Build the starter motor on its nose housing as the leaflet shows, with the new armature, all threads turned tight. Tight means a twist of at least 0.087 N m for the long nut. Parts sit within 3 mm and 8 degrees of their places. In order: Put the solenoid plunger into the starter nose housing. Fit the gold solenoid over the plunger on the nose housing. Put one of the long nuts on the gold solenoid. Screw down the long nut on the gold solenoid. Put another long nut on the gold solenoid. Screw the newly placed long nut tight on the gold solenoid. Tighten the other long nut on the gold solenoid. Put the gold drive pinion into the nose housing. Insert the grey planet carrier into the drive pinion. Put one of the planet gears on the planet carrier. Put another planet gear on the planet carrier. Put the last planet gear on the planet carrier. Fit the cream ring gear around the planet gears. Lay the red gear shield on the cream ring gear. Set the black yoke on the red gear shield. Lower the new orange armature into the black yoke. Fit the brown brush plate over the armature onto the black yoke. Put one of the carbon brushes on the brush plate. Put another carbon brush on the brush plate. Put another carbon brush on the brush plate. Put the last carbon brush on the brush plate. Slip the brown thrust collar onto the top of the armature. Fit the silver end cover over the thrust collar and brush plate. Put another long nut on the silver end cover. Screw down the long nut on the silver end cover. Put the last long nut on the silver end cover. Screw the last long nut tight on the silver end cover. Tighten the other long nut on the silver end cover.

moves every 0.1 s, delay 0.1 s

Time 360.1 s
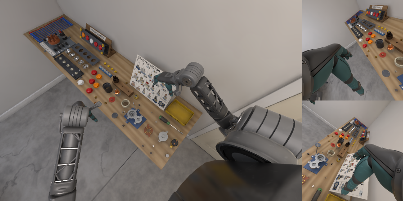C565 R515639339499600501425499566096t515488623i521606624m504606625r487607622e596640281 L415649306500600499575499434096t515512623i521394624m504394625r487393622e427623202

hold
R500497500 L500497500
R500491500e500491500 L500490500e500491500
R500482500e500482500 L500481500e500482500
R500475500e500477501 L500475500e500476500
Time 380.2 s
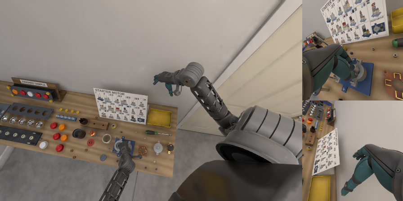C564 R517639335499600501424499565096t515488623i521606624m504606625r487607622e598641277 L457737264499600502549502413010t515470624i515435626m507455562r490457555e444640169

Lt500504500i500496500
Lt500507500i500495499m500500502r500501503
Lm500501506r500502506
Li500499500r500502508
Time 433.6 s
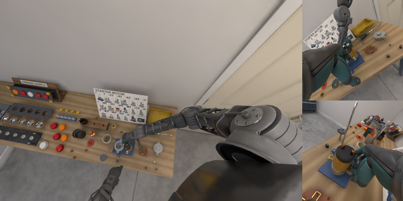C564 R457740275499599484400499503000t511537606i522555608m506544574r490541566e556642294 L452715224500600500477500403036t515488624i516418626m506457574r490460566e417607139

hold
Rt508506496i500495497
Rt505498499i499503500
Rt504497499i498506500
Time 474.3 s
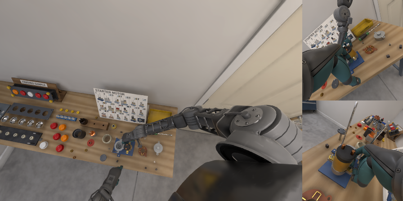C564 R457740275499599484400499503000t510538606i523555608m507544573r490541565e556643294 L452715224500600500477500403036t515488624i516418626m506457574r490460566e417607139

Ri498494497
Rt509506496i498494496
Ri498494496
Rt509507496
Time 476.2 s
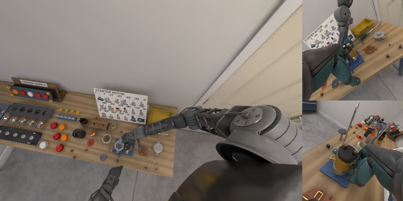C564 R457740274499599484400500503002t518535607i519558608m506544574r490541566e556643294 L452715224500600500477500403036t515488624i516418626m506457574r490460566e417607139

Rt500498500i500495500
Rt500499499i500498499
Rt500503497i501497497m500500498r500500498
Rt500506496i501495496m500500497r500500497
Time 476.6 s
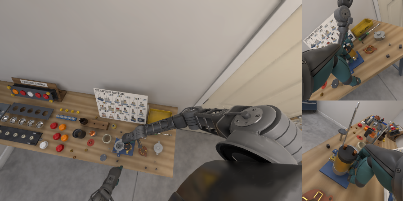C564 R457740274499599484400499503002t518534606i519557608m506544574r490541566e556643294 L452715224500600500477500403036t515488624i516418626m506457574r490460566e417607139

Rt500504498i500496497m500500497r500500497
Rt500501500i500498499m500500497r500500497
Rm500500497r500500497
Rm500500497r500500497
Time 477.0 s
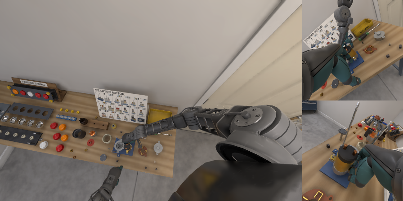C564 R457740274499599484400499503001t518534606i518557608m506544570r490541561e556643294 L452715224500600500477500403036t515488624i516418626m506457574r490460566e417607139

Rm500500497r500501498
Rt500502499i501496498
hold
hold
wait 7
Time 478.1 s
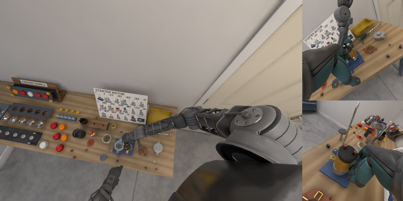C564 R457740274499599484400499503001t518535606i519557608m506544567r490542560e556643294 L452715224500600500477500403036t515488624i516418626m506457574r490460566e417607139

Rt501505498i501495498m500500501r500500501
Rt500500499i500503499m500500502r500500502
Rt500498500i501505500m500500503r500500503
Rt497498500i503504500m500500503
Rt493499500i506501500r500499502
Rt491501500i508497500m500500502
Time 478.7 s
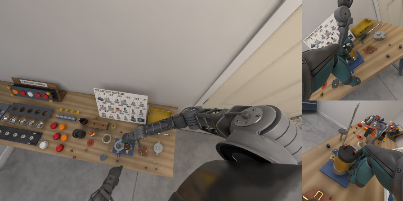C564 R457740274499599484400499503005t515533606i522561608m506544570r490541563e556643294 L452715224500600500477500403036t515488624i516418626m506457574r490460566e417607139

Rt492502500m500500502r500500502
Rt497503500i502495499
Rt503506499i497492498
Rt506509498i494490497m500500501r500500501
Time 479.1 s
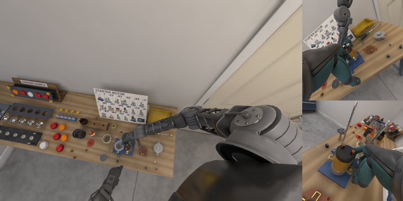C564 R457740275499599484400499504000t509537605i527557608m506544572r490541564e556643294 L451715224500600500477500403036t515488624i516418626m506457574r490460566e417607139

Rt506506498
Rt506504499
Rt507504498
Rt508504498
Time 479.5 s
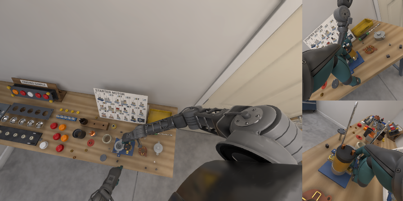C564 R457740275499599484400499503000t509539605i524554608m506544573r490541565e556643294 L452715224500600500477500403036t515488624i516418626m506457574r490460566e417607139

Ri497495496m500501501r500500501
Rt509504497
Rt510504497i497495496
hold
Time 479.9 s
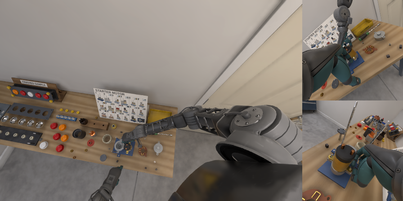C564 R457740275499599484400499503000t512537606i521555608m506545574r490541566e556642294 L451715224500600500477500403036t515488624i516418626m506457574r490460566e417607139

hold
Rt506497500i499502500
Rt506496500i498505501
Rt506495500i498506501
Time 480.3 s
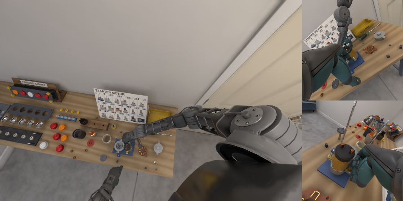C564 R457740275499599484400500503002t517535606i519558608m506545574r490541566e556642294 L452715224500600500477500403036t515488624i516418626m506457574r490460566e417607139

Rt501498500i501504500
Rt495499500i505502500
Rt491501500i509499500
Rt490502500i508497500
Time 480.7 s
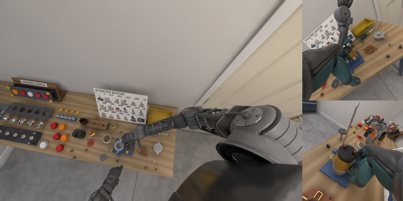C564 R457740274499599484400499503005t514533606i524561608m506545574r490541566e556643294 L452715224500600500477500403036t515488624i516418626m506457574r490460566e417607139

Rt494503500i504495499
Rt500505499i499493498
Rt505508498i495490497
Rt507509498i495490497
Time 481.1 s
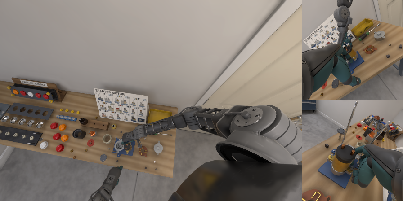C564 R457740275499599484400500504000t509538605i526554607m506545574r490541566e556643294 L452715224500600500477500403036t515488624i516418626m506457574r490460566e417607139

Rt506505499i497494498
hold
Rt507504498i497496497
Rt508504498
Rt508504497i496496496
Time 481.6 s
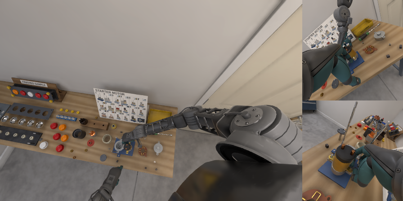C564 R457740275499599484400499503000t510539605i524554608m506545574r490541566e556643294 L451715224500600500477500403036t515488624i516418626m506457574r490460566e417607139

Rt509504497
Rt509504497
Rt509504497i499495497
hold
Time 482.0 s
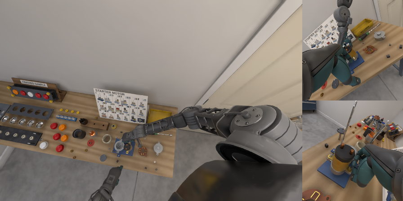C564 R457740276499599484400499503000t513538605i520555607m506545574r490541566e556642294 L451715224500600500477500403036t515488624i516418626m506457574r490460566e417607139

Rt506502498i499497498
Rt506497500i499503500
Rt506494501i499507501
hold
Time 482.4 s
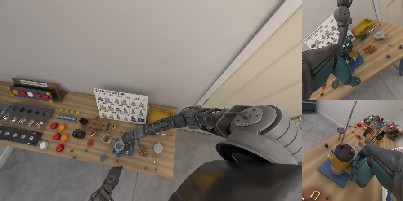C564 R457740275499599484400500503001t515536605i518558607m506545574r490541566e556642294 L452715224500600500477500403036t515488624i516418626m506457574r490460566e417607139

hold
Ri500501500
Rt500499500i501500500
Rt499500500i500501500
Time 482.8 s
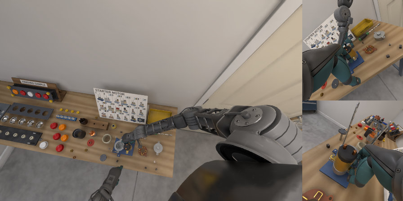C564 R457740274499599484400499503006t519532606i518562608m506545574r490541566e556643294 L452715224500600500477500403036t515488624i516418626m506457574r490460566e417607139

Rt499499501m500499500
Rt499499501i499502500r500499500
hold
Li500499500
Lt499505501i499494501
Lt499513501i499485501
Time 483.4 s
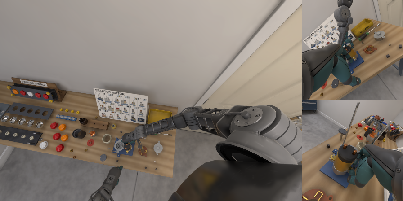C564 R457740274499599484400499503007t518531607i518564608m506544574r490540566e556643294 L452715224500600500477500403038t515490625i515416626m506457574r490460566e417607139

Lt500519499i500481498
Lt501518498i501485497
hold
Lt500505499i500495498
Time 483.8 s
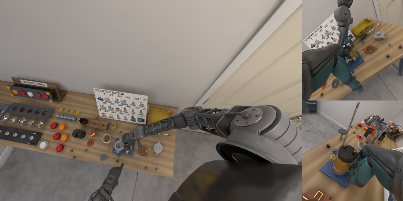C564 R457740274499599484400499503008t518531607i518564608m506544574r490540566e556643294 L452715224500600500477500403069t515511623i515396624m506457574r490460566e417607139

hold
hold
hold
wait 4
R500488500t500501499i500499499 L506503501500496500500t500495501i500510502
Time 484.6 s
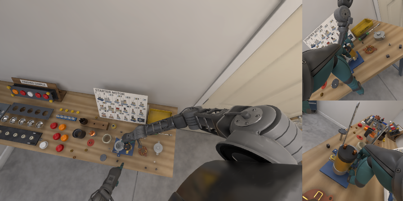C564 R457740274499599484400499503008t518531607i518564608m506544574r490540566e556643294 L452715224500600500477500403071t515512623i515395623m506457574r490460566e417607139

R500474500t500503498i501497498m500500499r500500499 L512507503500493499500t500489501i500519497
R501462500t499500500i500499500m500500501r500499500 L519511504501491498500t500486501i500516495
R500455501t500502500i500498500m500499500r500500499 L518512505501489498500t500488497i500514484
R499451501t500504499i500497499m500500497r500500498 L519512504500488498500t500490491i501511486
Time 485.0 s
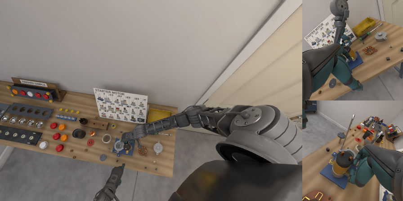C564 R457728274499599484400499503005t517533606i518562607m506544574r490540566e563641298 L457718225502600500487501401048t515499624i515414620m506457574r490460566e424615137

R499452505502500500500t501506498i501494498m500500497r500500497 L520511505501488499500t500488483i501510491
R496461517503500500500t500498501i500501501m500500501r500500501 L520512505501488499500t501490485i502510497
R494473531504500500500m500500502 L520513504501488499500t501489491i501511499
R492489543505500500500m500500502 L519512506501488499500t501489497i500505500
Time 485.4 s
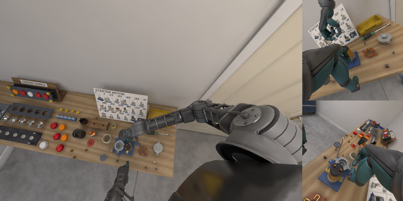C564 R457711279499599487400499503001t518535605i518560607m506543573r490540565e566638305 L465723227504600501505501400026t516484608i517429608m506457574r490460566e434624135

R492501547505500500500m500500501 L520512505500489498500t501490499
R492508548505500500500 L520512504500489498500t500498499i501503499r500500499
R492508548505500500500 L520512505501489499500t500502500i500502500r499500500e525517502
R493508542504500500500 L520512504501488499500t500499500r500500501
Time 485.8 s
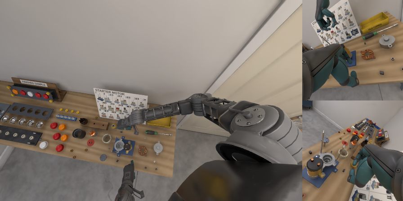C564 R453711298499600494400499503005t518532606i518562608m506543574r490540566e562633311 L473728229506600503521501402014t517475606i518434607m506457574r490460566e444632135

R494507535503500500500 L520512505501488499500r500500501
R495505527503500500500 L520512504500488498500t501496500
R497503521 L520512504500488498500t501497499i501505498r500500499
R498502512501500500500 L519512505501489499500t501492497i502510496m500500497r500500497
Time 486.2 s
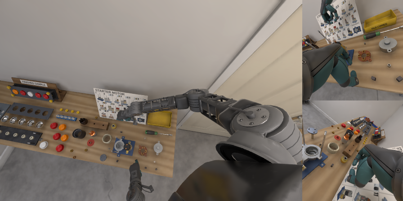C564 R451713312499600499400499503005t518532606i518562608m506543574r490540566e559631314 L482733231508600505538501408012t517473606i517435608m506457574r490460566e456638136

L520512505501489499500t500499500i500502500m500499500r500500499
L520512504501488498500i499496502m500500501r500500501
L520512504500488498500i499494502
L520512505500489499500t500501501
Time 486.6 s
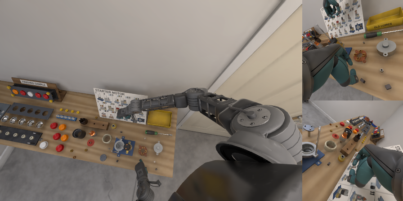C564 R450714314499600499400499503005t518532606i518562608m506543574r490540566e558631314 L490739233509599507553501415008t518470606i518437607m506456574r490460566e469643139

L520512505500489499500e526508512
L520512504501489499500e524507513
L519512504501489498500
L517511504500490498500
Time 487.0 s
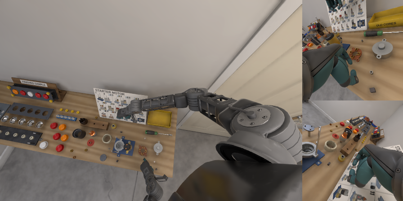C564 R450714314499600499400499503005t518532606i518562608m506543574r490540566e558631314 L499744235510599510566501425010t518471606i518435608m506457574r490460566e479646144

L514509504500491499500
L512507503500493499500
L510506502500494499500
L506503501
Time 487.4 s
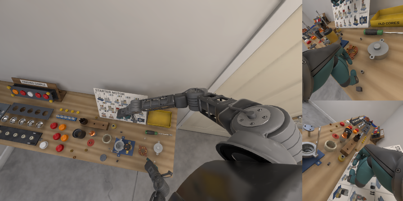C564 R450714314499600499400499503005t518532606i518562608m506543574r490540566e558631314 L505747236511599511575499433010t518471606i518435608m506457574r490460566e486647148

L503501501
hold
hold
L503509504
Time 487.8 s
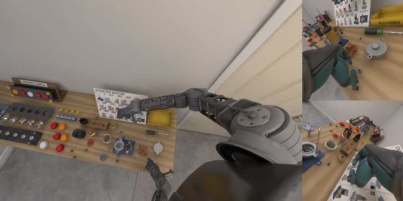C564 R450714314499600499400499503005t518532606i518562608m506543574r490540566e558631314 L506748237511599511576499435010t518471606i518435608m506457574r490460566e487647149

L505519507500499501500
L505521507
L502519503
L499516499
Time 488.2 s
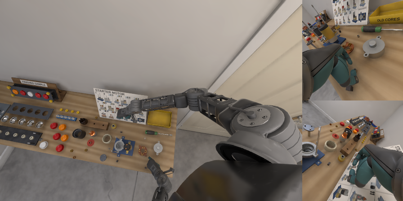C564 R450714314499600499400499503005t518532606i518562608m506543574r490540566e558631314 L507755239510599511577500436010t518471606i518435608m506457574r490460566e490648157

L499512500
L500507500
hold
hold
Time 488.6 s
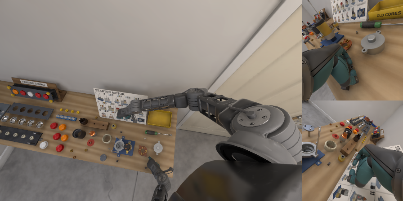C564 R450714314499600499400499503005t518532606i518562608m506543574r490540566e558631314 L507759239509599511576500436010t518471606i518435608m506457574r490460566e491649160

Lt500495500i500505500
hold
Li501505500
Li501505500
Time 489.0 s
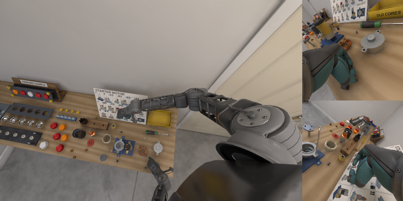C564 R450714314499600499400499503005t518532606i518562608m506543574r490540566e558631314 L507759239510599511576500436003t518466606i518440608m506457574r490460566e491649160

Lt500499500i501505500
Lt500498500i500505500
Lt500501500i500501500
Lt500499498i500502498m500500499r500500499
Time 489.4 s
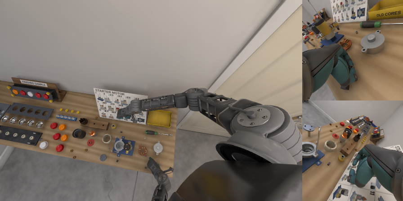C564 R450714314499600499400499503005t518532606i518562608m506543574r490540566e558631314 L507759239510599511576500436001t518466607i519444608m506457574r490460566e491649159

Lt501496497i501504497m500500497r500500497
Lt501495497
Lt500495498i501506498m500500497r500500497
Lt500494498m500500497r500500497
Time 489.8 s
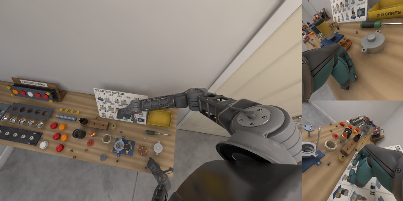C564 R450714314499600499400499503005t518532606i518562608m506543574r490540566e558631314 L507759239510599511576500436000t518465605i519444607m506457571r490460563e491649159

Li501506497m500500497
Lm500500497r500500497
hold
L499498501m500500497r500499497
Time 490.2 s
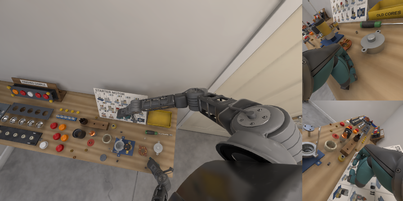C564 R450714314499600499400499503005t518532606i518562608m506543574r490540566e558631314 L507759239510599511576500436000t518465606i519444608m507457567r490460559e491649159

L494490502500496500500
L487480504500492500500
L477475506500487500500m500499498r500499498
L468475509500483500500
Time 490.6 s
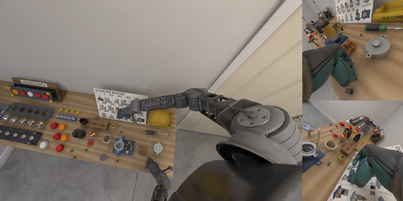C564 R450714314499600499400499503005t518532606i518562608m506543574r490540566e558631314 L502752240509599512583500444000t518465606i519444608m507456564r490458557e490648155

L464476511500482500500e496500496
L463476512500482501500e496501499
L462475512500481501500e498501502
L463476511500481500500
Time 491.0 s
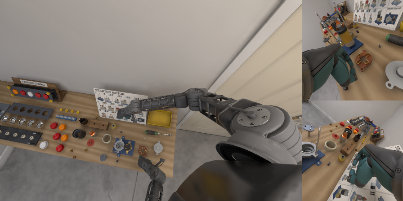C564 R450714314499600499400499503005t518532606i518562608m506543574r490540566e558631314 L487742245505599514595500468000t518465606i519444608m507456563r490458556e489648154

L463476511500481500500
L463476512500481501500
L463476512499481501500
L463477512499482501500
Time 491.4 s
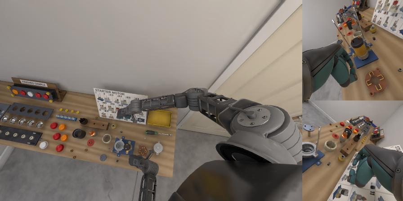C564 R450714314499600499400499503005t518532606i518562608m506543574r490540566e558631314 L471732250500599514600500495000t518465606i519444608m507456563r490458556e490649158

L462481512500482500500
L464489511500482500500
L474506508500485501500e495502526
L487523505499490501500
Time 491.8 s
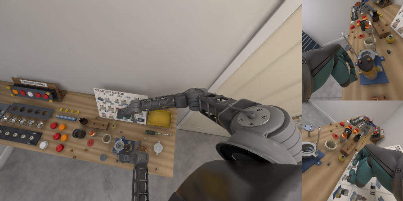C564 R450713314499600499400499503005t518532606i518562608m506543574r490540566e558631314 L457728254497599514598501520000t518465606i519444608m507456563r490458556e490649167

L495528501499495501500
L499523501500498500500
L500513500
hold
